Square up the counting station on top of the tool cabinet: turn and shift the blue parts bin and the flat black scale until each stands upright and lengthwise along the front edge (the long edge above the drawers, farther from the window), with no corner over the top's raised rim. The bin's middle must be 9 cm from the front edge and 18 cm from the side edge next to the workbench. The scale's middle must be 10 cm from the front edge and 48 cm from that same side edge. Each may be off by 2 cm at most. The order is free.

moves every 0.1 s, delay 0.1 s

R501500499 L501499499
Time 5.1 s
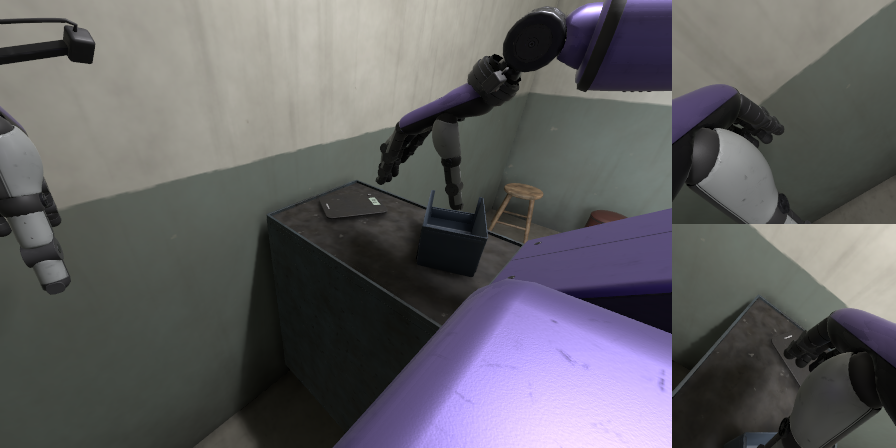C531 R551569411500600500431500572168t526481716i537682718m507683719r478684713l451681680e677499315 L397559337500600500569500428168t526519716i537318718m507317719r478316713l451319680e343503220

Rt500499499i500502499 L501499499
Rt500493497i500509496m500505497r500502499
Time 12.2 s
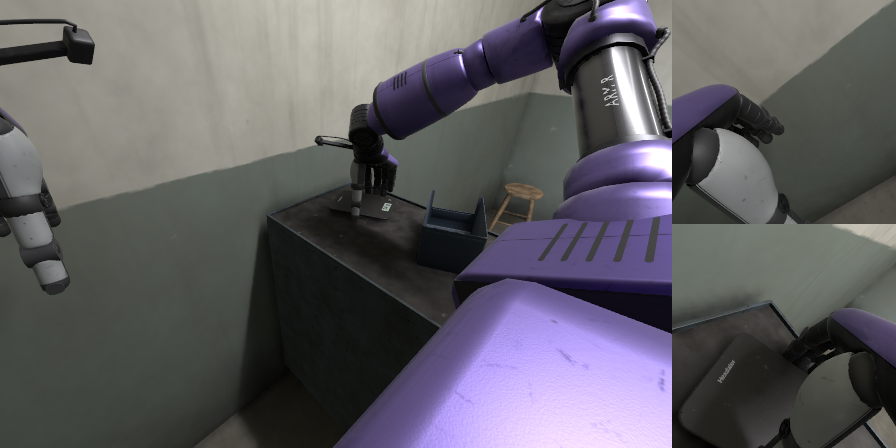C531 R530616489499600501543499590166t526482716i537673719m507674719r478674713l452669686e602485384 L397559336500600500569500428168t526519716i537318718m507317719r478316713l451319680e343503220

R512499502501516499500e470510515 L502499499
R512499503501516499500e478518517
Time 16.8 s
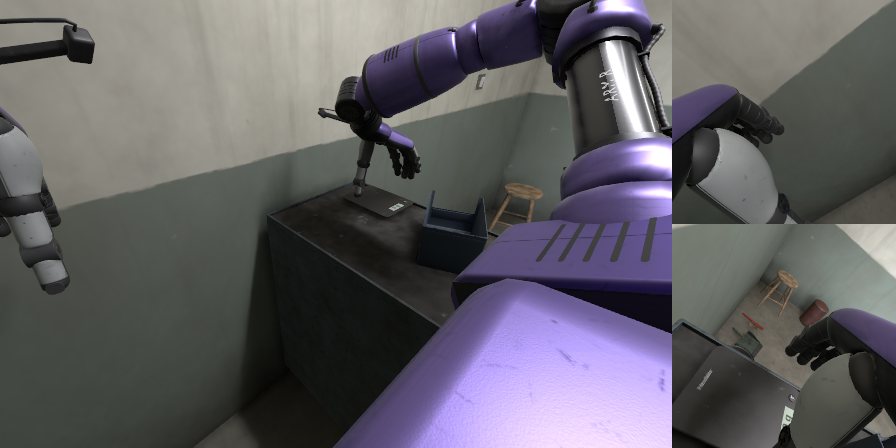C531 R543592487504600506579493561168t526475713i537688715m507689716r478689710l451686676e605482381 L397559336500600500569500428168t526519716i537318718m507317719r478316713l451319680e343503220

R517458478496511502500
R521464472496513502500
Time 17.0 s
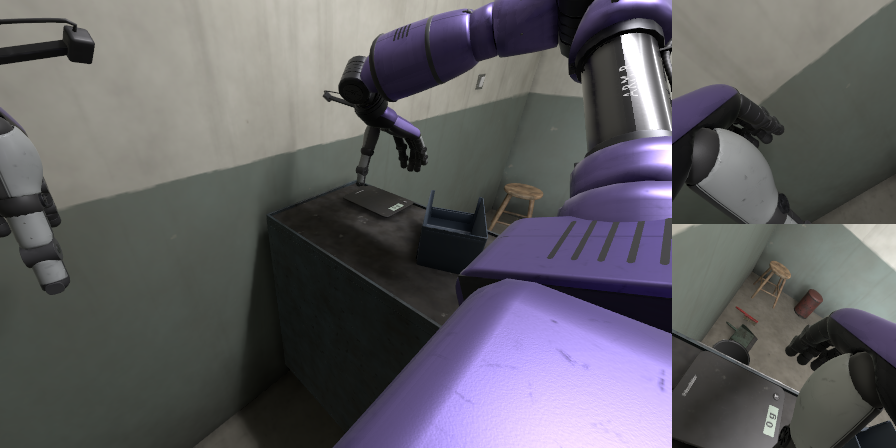C531 R546582483502600504583496556168t526475713i537688715m507689716r478689710l451686676e608480377 L397559336500600500569500428168t526519716i537318718m507317719r478316713l451319680e343503220

R524472468496515501500
R526483466497517500500
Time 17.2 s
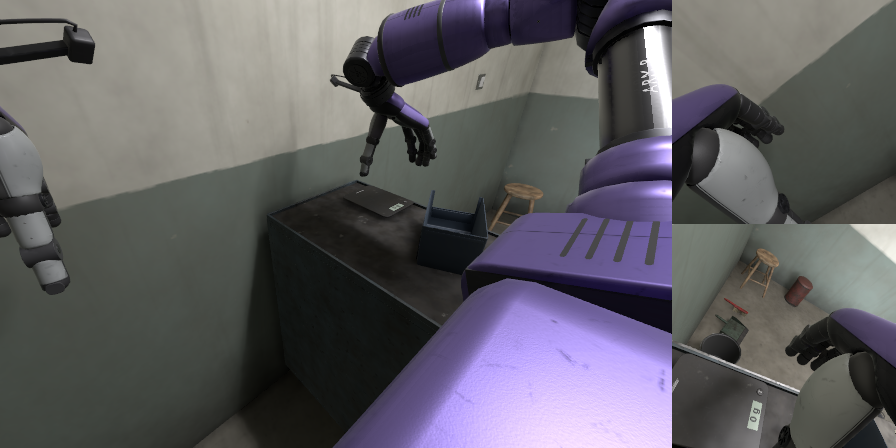C531 R550575476499600503588499547168t527475713i537688715m507689716r478689710l451686676e613478374 L397559336500600500569500428168t526519716i537318718m507317719r478316713l451319680e343503220

R526492466497517499500e487492499
R526499465496517498500
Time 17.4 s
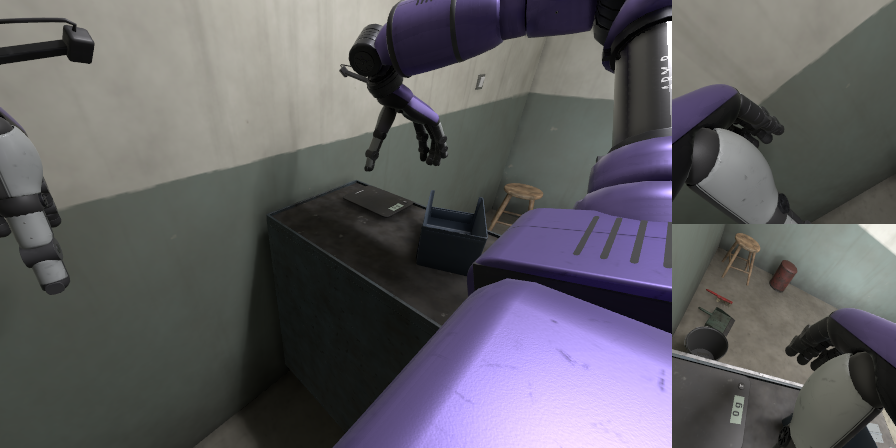C531 R555573469498600503594501535168t527475713i537688715m507689716r478689710l451686676e617477371 L397559336500600500569500428168t526519716i537318718m507317719r478316713l451319680e343503220

R526501464496518498500
R526502464496518498500
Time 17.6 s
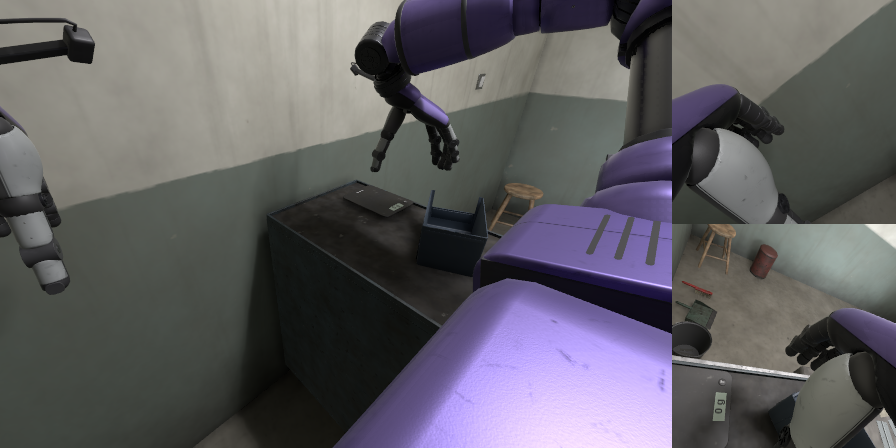C531 R560573461498600503598502522168t527475713i537688715m507689716r478689710l451686676e620476368 L397559336500600500569500428168t526519716i537318718m507317719r478316713l451319680e343503220

R527502465496517497500
R527503465496517497500e484488499
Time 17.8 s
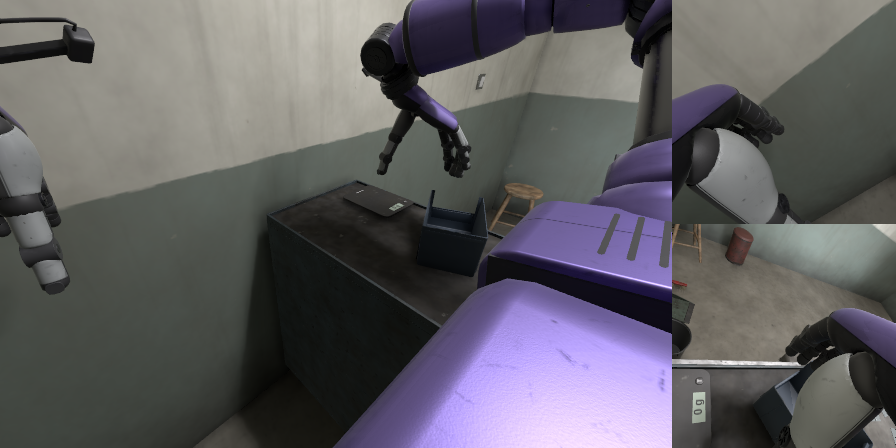C531 R565574453498600503600502508168t527475713i537688715m507689716r478689710l451686676e623476366 L397558336500600500569500428168t526519716i537318718m507317719r478316713l451319680e343503220

R526503464496517498500e480481494
R526501463496517498500e484486496
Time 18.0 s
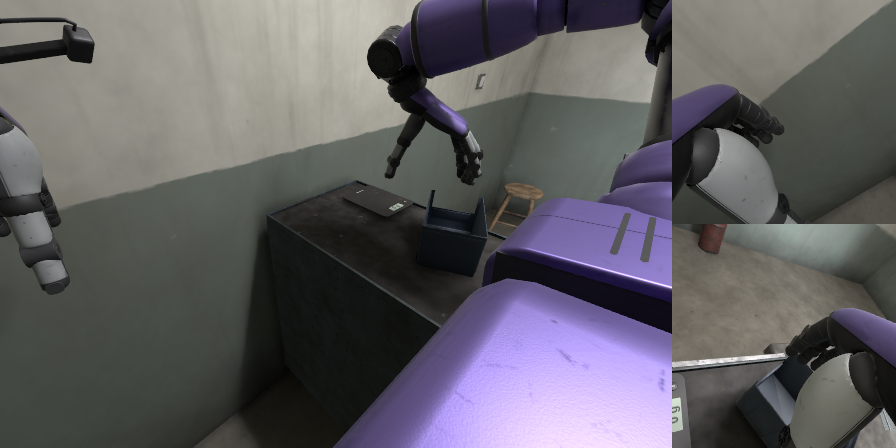C531 R571575445498600503600502495168t527475713i537688715m507689716r478689710l451686676e625472361 L397559336500600500569500428168t526519716i537318718m507317719r478316713l451319680e343503220

R526500464496517498500
R524501469496515498500e485491501
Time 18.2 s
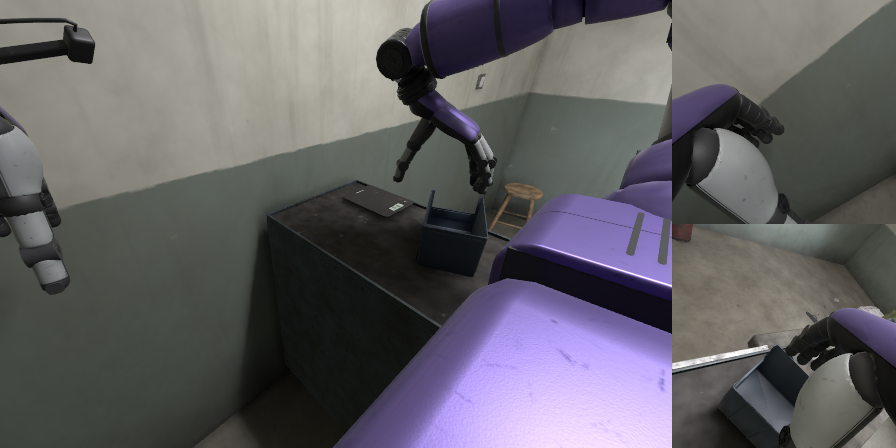C531 R576576437498600503598503482168t527475713i537688715m507689716r478689710l451686676e629471357 L397558337500600500569500428168t526519716i537318718m507317719r478316713l451319680e343503220

R520502473496513497500e473481499
R514499480496510497500e470483503
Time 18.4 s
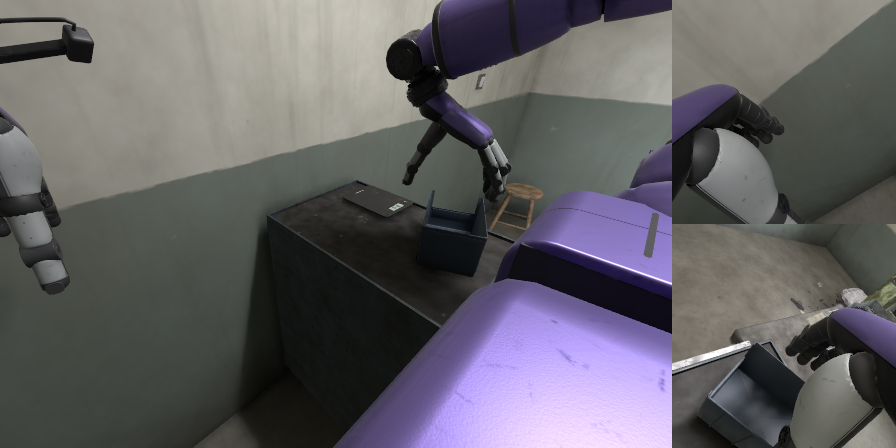C531 R580577431498600503596503471168t527475713i537688715m507689716r478689710l451686676e629467352 L397558336500600500569500428168t526519716i537318718m507317719r478316713l451319680e343503220

R509498488496506498500
R506499494497502498500
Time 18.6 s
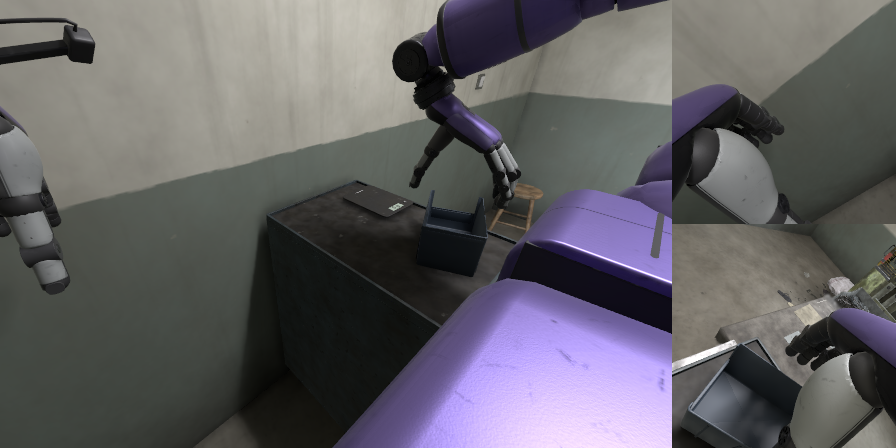C531 R583576427498600502594502465168t527475713i537688715m507689716r478689710l451686676e628465351 L397558337500600500569500428168t526519716i537318718m507317719r478316713l451319680e343503220

hold
hold
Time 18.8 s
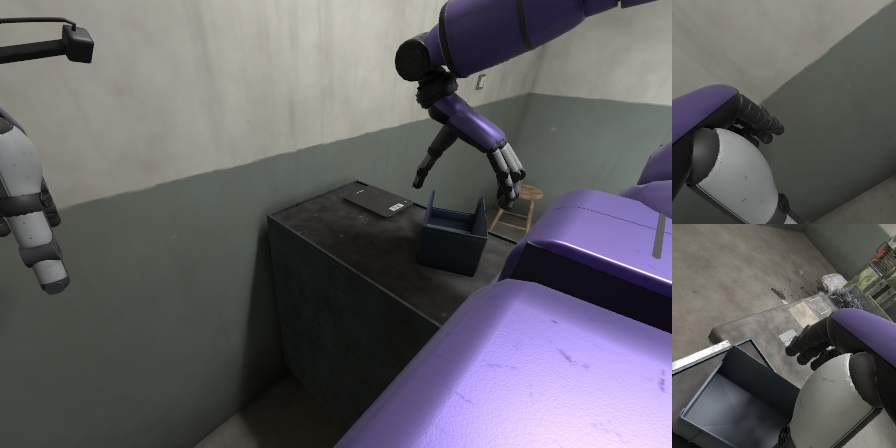C531 R584577426499600501593501464168t527475713i537688715m507689716r478689710l451686676e627465350 L397558336500600500569500428168t526519716i537318718m507317719r478316713l451319680e343503220

hold
hold
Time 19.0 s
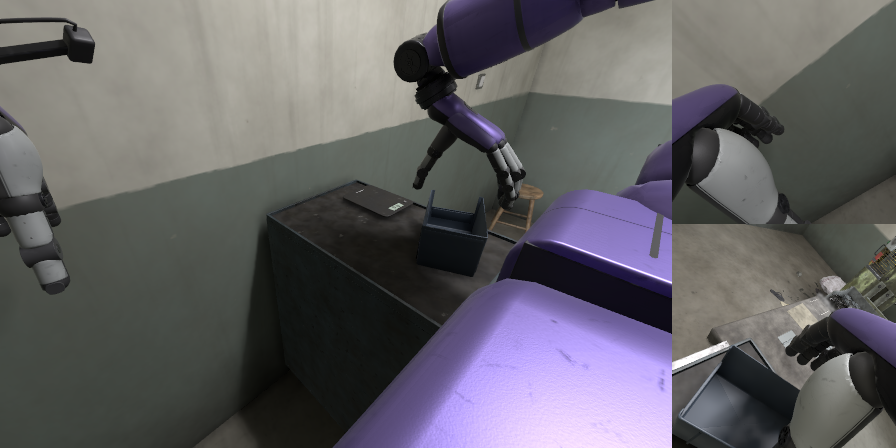C531 R584576426500600500593500464168t527475713i537688715m507689716r478689710l451686676e627465351 L397558336500600500569500428168t526519716i537318718m507317719r478316713l451319680e343503220

hold
R502500499
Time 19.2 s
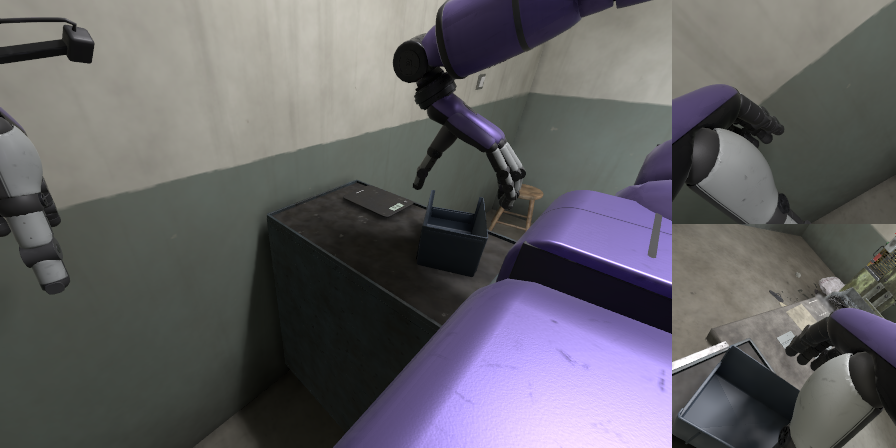C531 R584577426500600500593500464168t527475713i537688715m507689716r478689710l451686676e627465351 L397558336500600500569500428168t526519716i537318718m507317719r478316713l451319680e343503220

R502501499
hold
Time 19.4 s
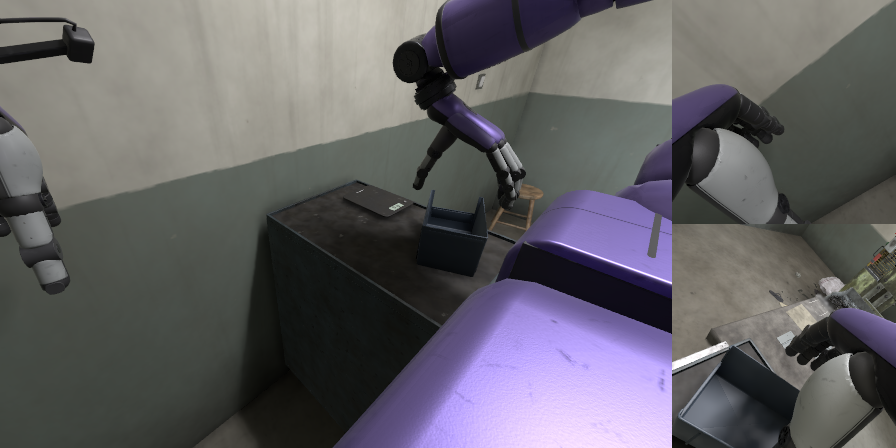C531 R584577426500600500593500464168t527475713i537688715m507689716r478689710l451686676e627465351 L397558336500600500569500428168t526519716i537318718m507317719r478316713l451319680e343503220

hold
hold
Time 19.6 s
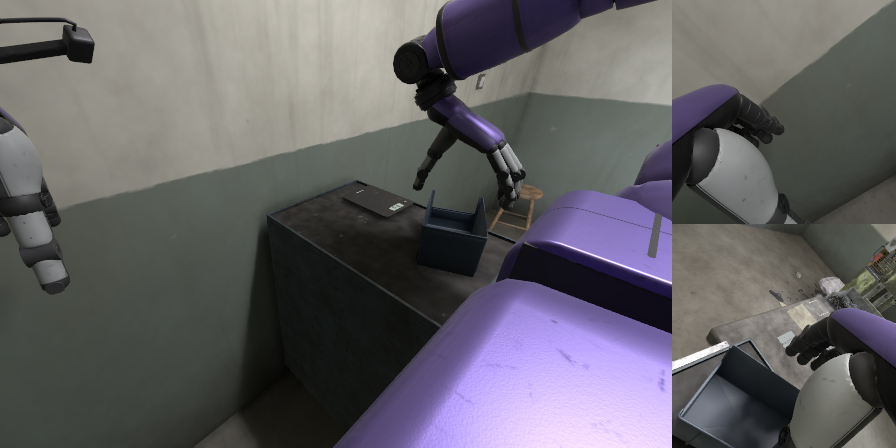C531 R584577426500600500593500464168t527475713i537688715m507689716r478689710l451686676e627465351 L397558336500600500569500428168t526519716i537318718m507317719r478316713l451319680e343503220

R500506498
R500515498
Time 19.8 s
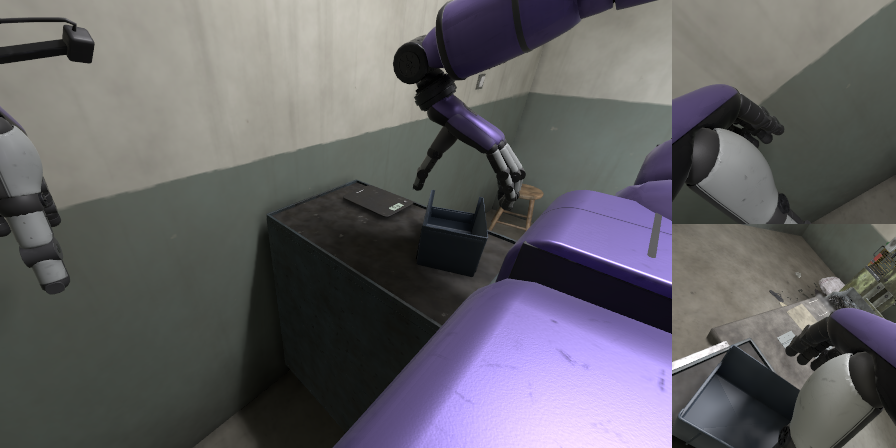C531 R584577426500600500593500464168t527475713i537688715m507689716r478689710l451686676e627466352 L397558337500600500569500428168t526519716i537318718m507317719r478316713l451319680e343503220

R501523498
R501526499500501500500
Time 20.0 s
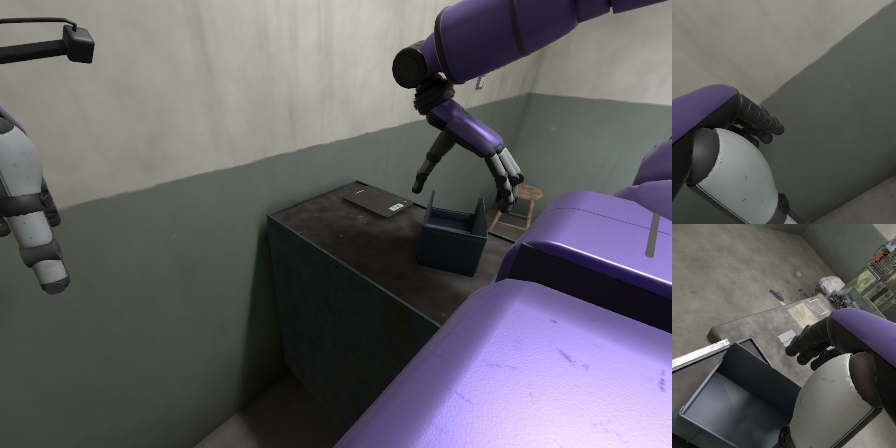C531 R584582426500600500593500464168t527475713i537688715m507689716r478689710l451686676e627467354 L397558336500600500569500428168t526519716i537318718m507317719r478316713l451319680e343503220

R501523499
R501518498
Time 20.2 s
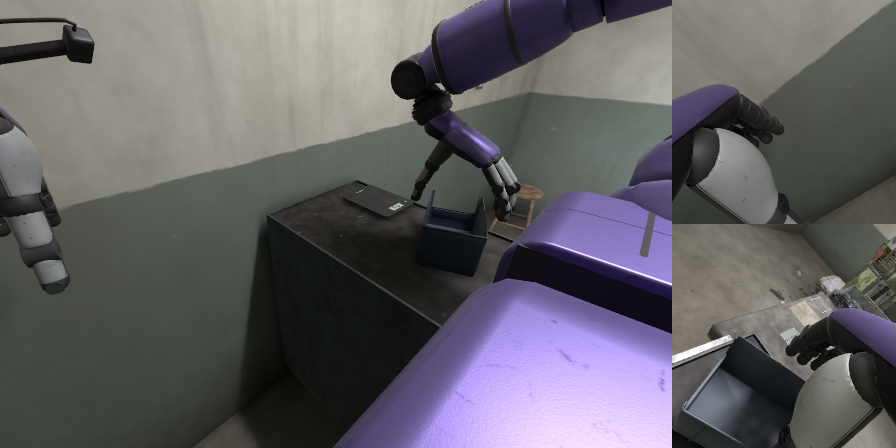C531 R584588426501600500593499463168t527475713i537688715m507689716r478689710l451686676e626469356 L397558336500600500569500428168t526519716i537318718m507317719r478316713l451319680e343503220

R501512498
R501506499
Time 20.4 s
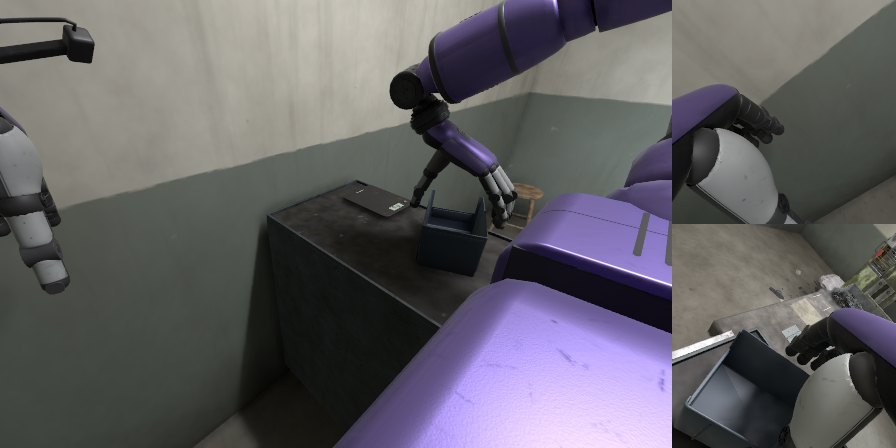C531 R584592426501600500593499463168t527475713i537688715m507689716r478689710l451686676e626470357 L397558336500600500569500428168t526519716i537318718m507317719r478316713l451319680e343503220

R501501499
hold
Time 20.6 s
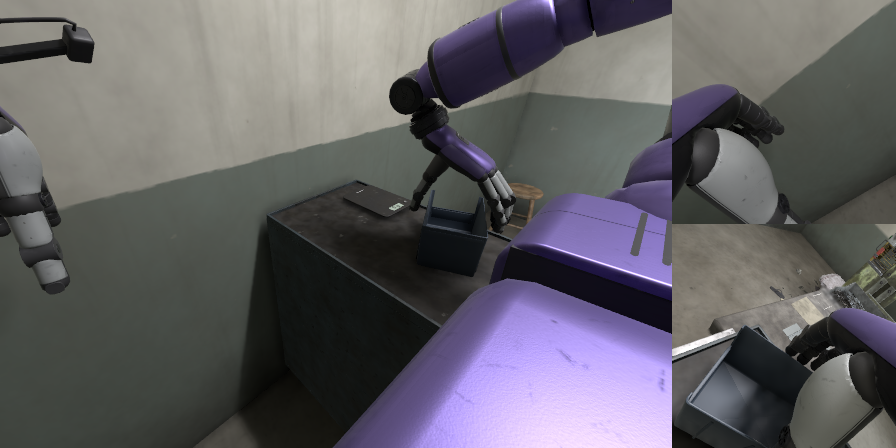C531 R584593426500600500593500463168t527475713i537688715m507689716r478689710l451686676e626470358 L397558336500600500569500428168t526519716i537318718m507317719r478316713l451319680e343503220

hold
hold
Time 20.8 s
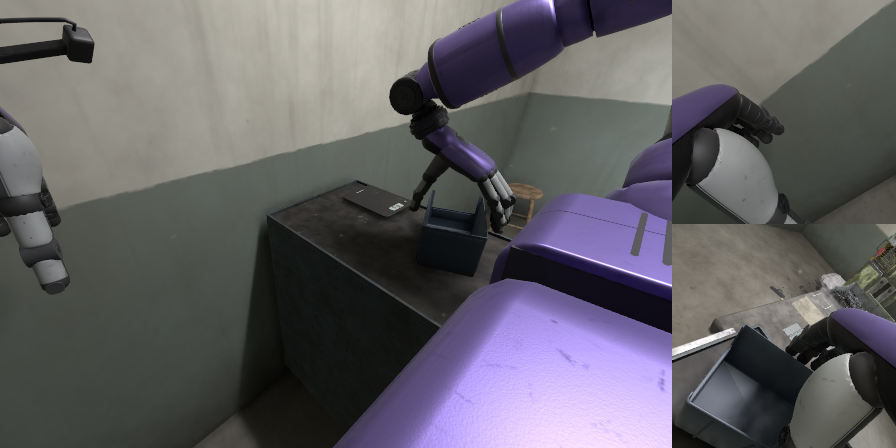C531 R584593426500600500593500463168t527475713i537688715m507689716r478689710l451686676e626470358 L397558336500600500569500428168t526519716i537318718m507317719r478316713l451319680e343503220

hold
hold
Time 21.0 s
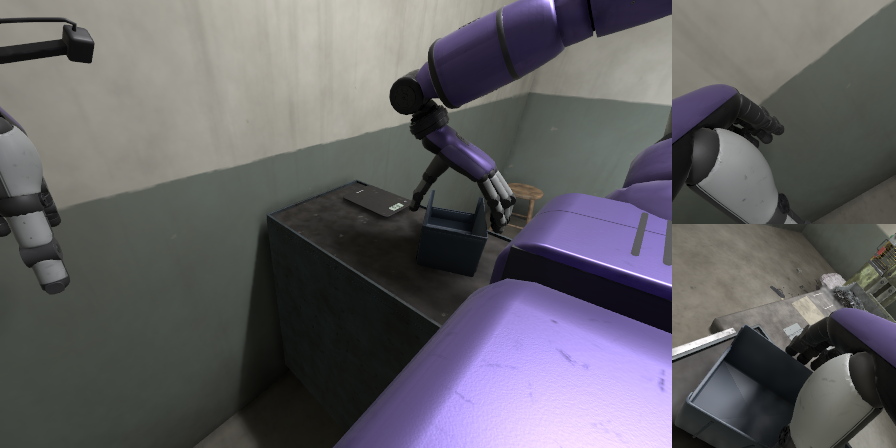C531 R584593426500600500593500463168t527475713i537688715m507689716r478689710l451686676e626470358 L397558336500600500569500428168t526519716i537318718m507317719r478316713l451319680e343503220

hold
hold
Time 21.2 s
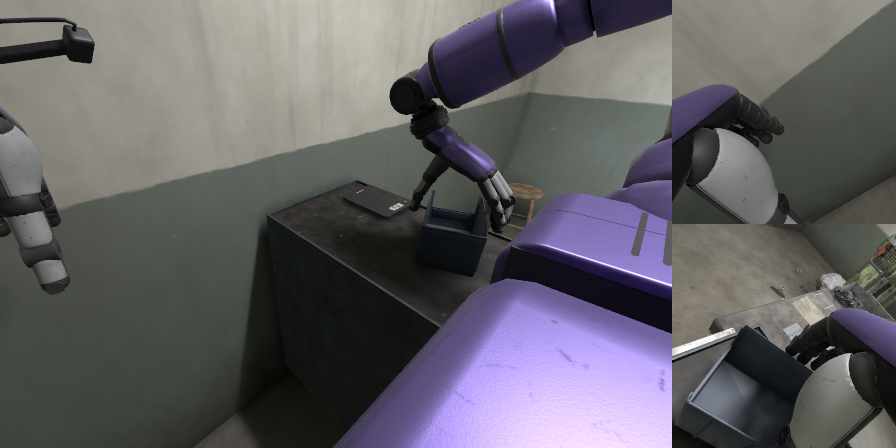C531 R584593426500600500593500463168t527475713i537688715m507689716r478689710l451686676e626470358 L397558336500600500569500428168t526519716i537318718m507317719r478316713l451319680e343503220

hold
Rt500509504i500493504m500491503r500492503l500493505
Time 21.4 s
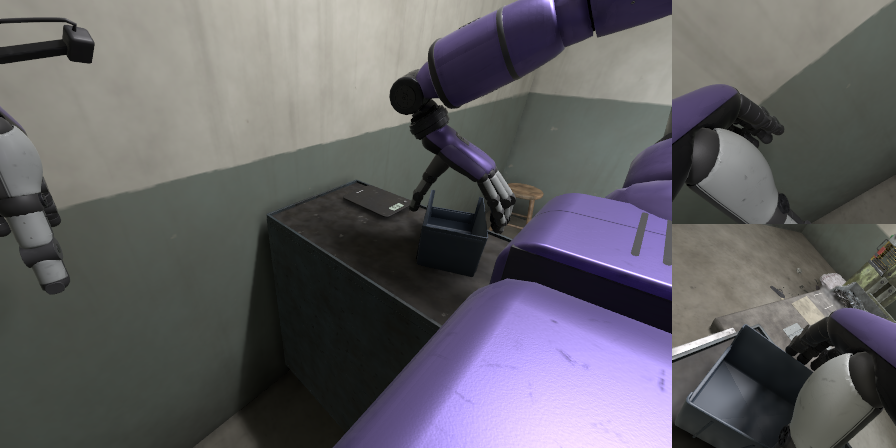C531 R584593426500600500593500463168t527475713i537688715m507689716r478689710l451686676e626470358 L397558336500600500569500428168t526519716i537318718m507317719r478316713l451319680e343503220

Rt500512505i500489505m500488503r500489503l500490506
Rt500513503i500487503m500489502r500490502l500491506
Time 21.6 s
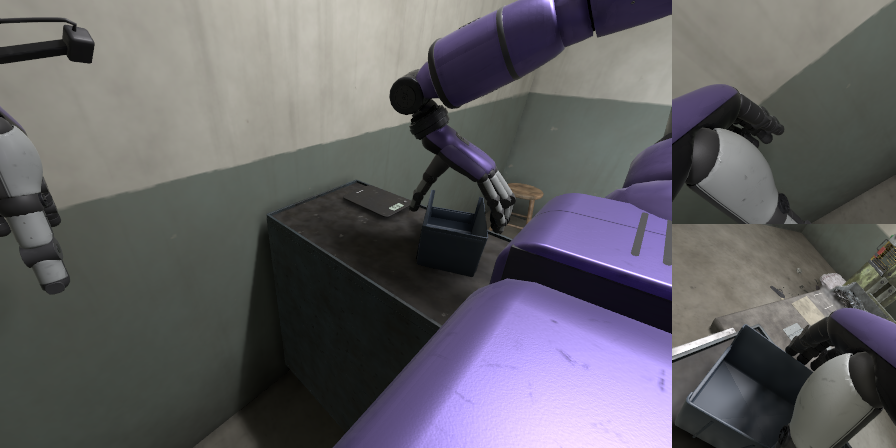C531 R584593426500600500593500463168t527480715i537685717m507683718r478684711l451682679e626470358 L397558336500600500569500428168t526519716i537318718m507317719r478316713l451319680e343503220

Rt500509501i500488501m500489500r500489501l500494503
Rt500511500i500505499m500488500r500487500
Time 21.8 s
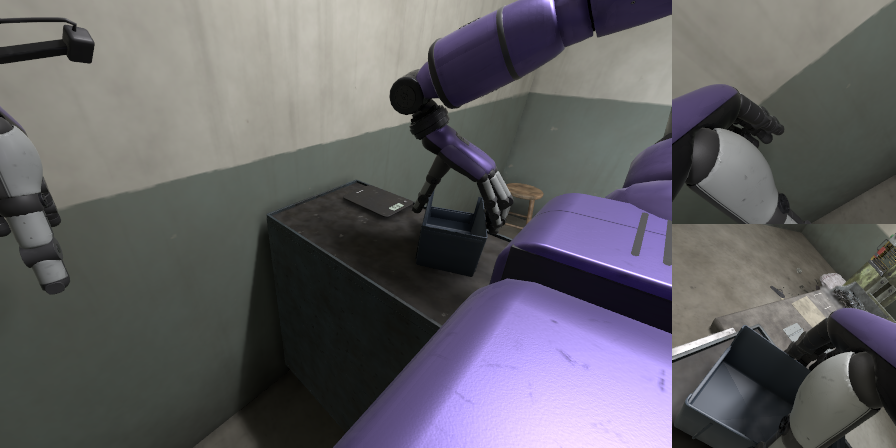C531 R584593426500600500593500463162t526487717i537674720m507676719r478678712l451676683e626470358 L397558336500600500569500428168t526519716i537318718m507317719r478316713l451319680e343503220

R501499499t500497500m500488500r500487500l500493503
Rt500499501i500496500m500499500r500499500l500499501
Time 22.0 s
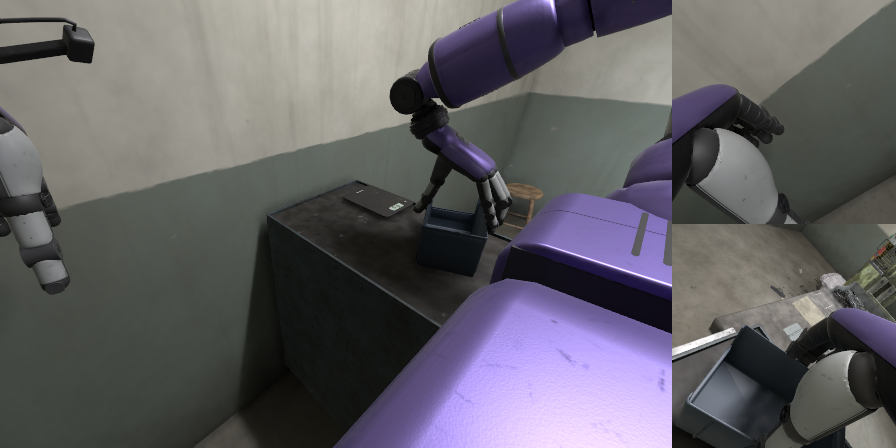C531 R583593426500600500593500464161t527488716i537679719m507671719r478670712l452669686e627470357 L397558336500600500569500428168t526519716i537318718m507317719r478316713l451319680e343503220

Rt499507503i500488501r501499500
Rt499513503i500489501m500502500
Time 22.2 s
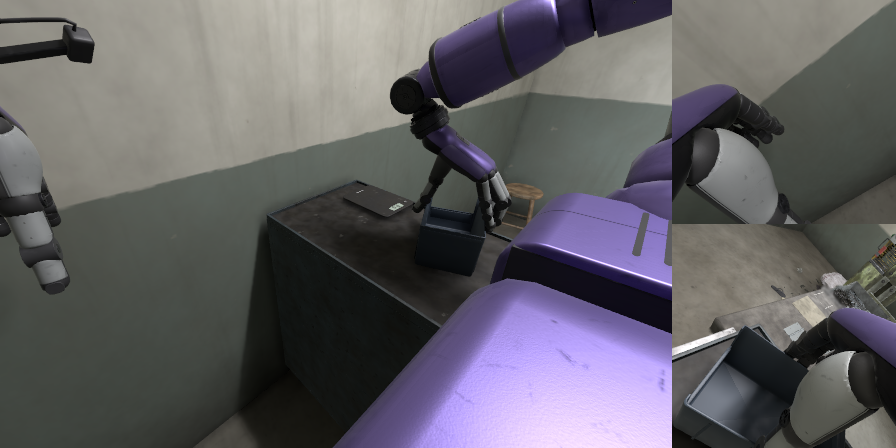C531 R583593426500600500593500464157t527488718i537673720m507668719r478668713l452667687e626470358 L397558336500600500569500428168t526519716i537318718m507317719r478316713l451319680e343503220

Rt500512503i500493501m500496501r500498500l500499500
Ri500494501r500497501l500498501
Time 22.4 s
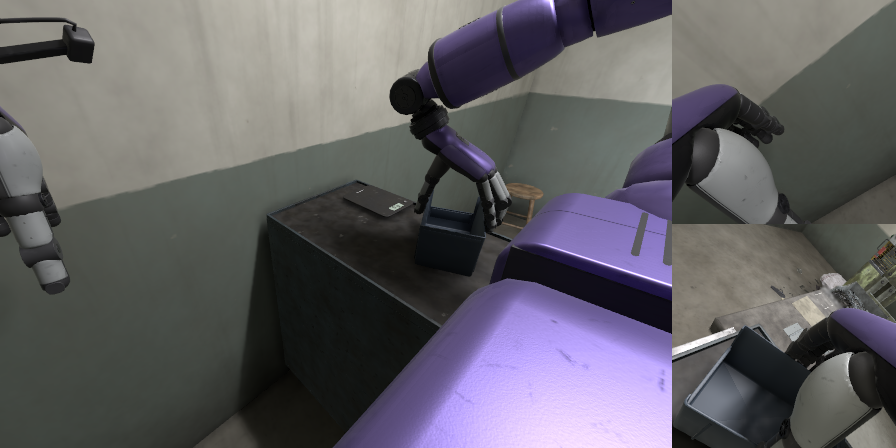C531 R583593426500600500593500464150t526493719i537669720m507670719r478669712l452668686e626470358 L397558336500600500569500428168t526519716i537318718m507317719r478316713l451319680e343503220

Rm500496500
R502499499500498500500t500510502
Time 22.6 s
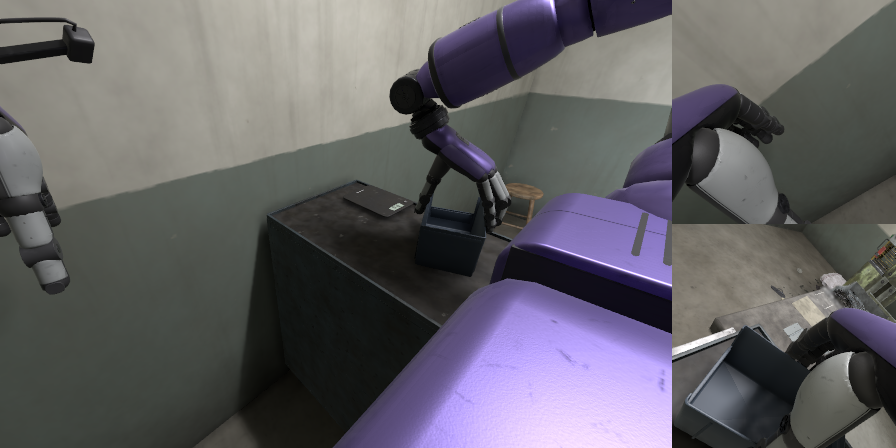C531 R583593426500600500593500464150t526492719i537668720m507668720r478668713l452667687e627470357 L397558336500600500569500428168t526519716i537318718m507317719r478316713l451319680e343503220

R502498501500496499500t500511502r500499500
R503497503500492499500
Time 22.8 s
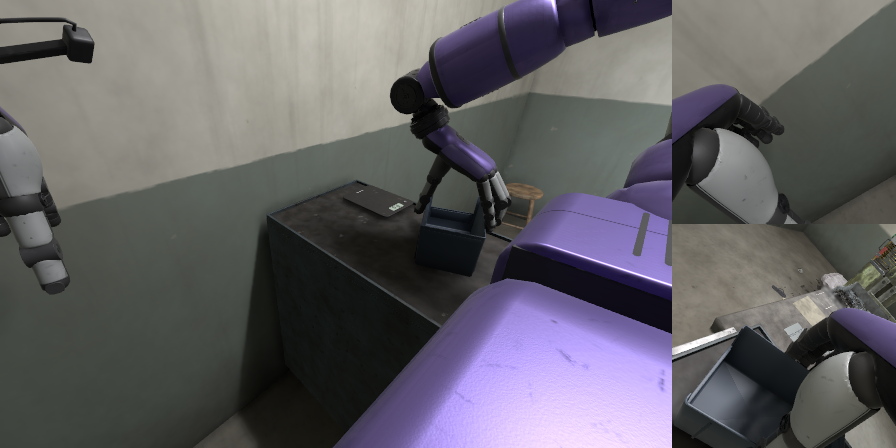C531 R584593426499600500594501466150t527492719i537668720m507668719r478668713l452666687e627470357 L397558336500600500569500428168t526519716i537318718m507317719r478316713l451319680e343503220

R503497504500488500500
R504497505500485500500
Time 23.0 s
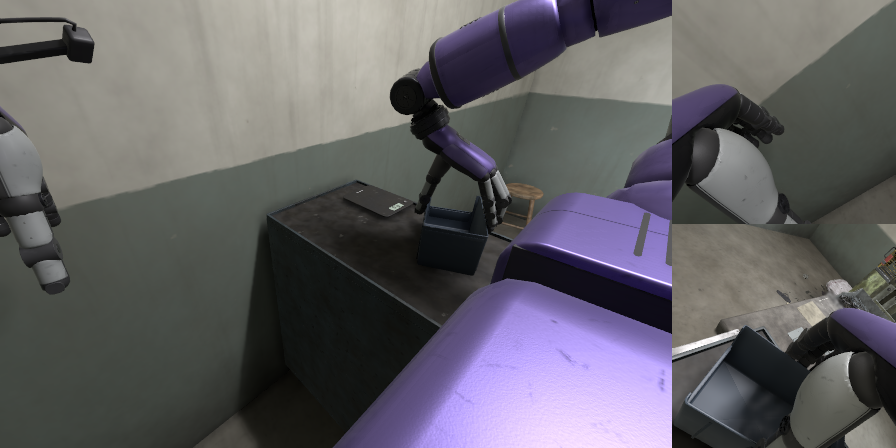C531 R584593427500600500596500473149t527493719i537668720m507668719r478668713l452666687e629470356 L397558336500600500569500428168t526519716i537318718m507317719r478316713l451319680e343503220

R505497505501483499500
R506497506501483499500
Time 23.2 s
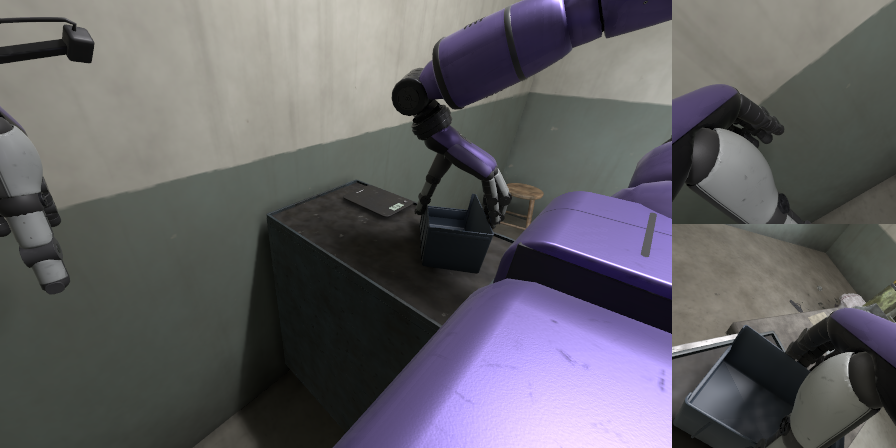C531 R584593429500600499599500486148t527494719i537668720m507668719r478668713l452666687e631471355 L397558336500600500569500428168t526519716i537318718m507317719r478316713l451319680e343503220

R505497506501484500500
R506497506501484500500
